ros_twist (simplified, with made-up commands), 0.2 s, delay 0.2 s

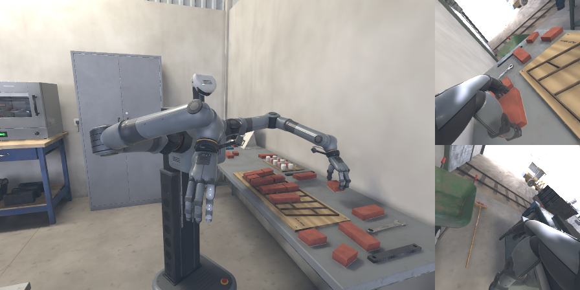R 518 -399 251, -1 0 -100, 57 -82 0, 96, tips 17 -13 122, 29 106 123, 6 107 125, -18 107 121. L 619 412 100, 0 0 -100, -85 52 0, 69, tips 16 -5 124, 28 -90 125, 6 -90 125, -13 -41 59. Base. Camera 895 -775 530, -66 72 -22, 73 68 1

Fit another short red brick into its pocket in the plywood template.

right_twist: {linear: {x: 0.000, y: 0.000, z: 0.000}, angular: {x: 0.00, y: 0.00, z: 0.00}}
right_gripper: {position: 0.096}
right_thumb: {thumb_x: 0.000, thumb_y: 0.000, thumb_z: 0.000}
right_index: {index_x: 0.000, index_y: 0.000, index_z: 0.000}
right_middle: {middle_x: 0.000, middle_y: 0.000, middle_z: 0.000}
right_ring: {ring_x: 0.000, ring_y: 0.000, ring_z: 0.000}
left_twist: {linear: {x: 0.006, y: -0.123, z: 0.005}, angular: {x: -0.03, y: 0.00, z: 1.09}}
left_gripper: {position: 0.054}
left_thumb: {thumb_x: 0.000, thumb_y: 0.000, thumb_z: 0.000}
left_index: {index_x: 0.000, index_y: 0.000, index_z: 0.000}
left_middle: {middle_x: 0.000, middle_y: 0.000, middle_z: 0.000}
left_ring: {ring_x: -0.001, ring_y: -0.004, ring_z: -0.007}
cmd_vel: {linear: {x: 0.000, y: 0.000}, angular: {z: 0.00}}
